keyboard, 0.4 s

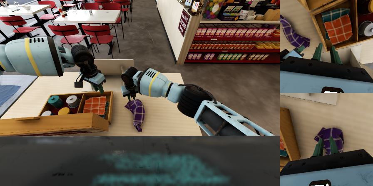R -55 558 398, -3 100 4, 93 2 36, 21. L -225 432 364, 0 100 1, -88 -1 47, 27. Base. Head 0 52. Camera 624, 0 78 62, 100 0 0

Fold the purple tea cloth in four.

R> a5 f10 w3 e4 L> a6 f3 w1 e7
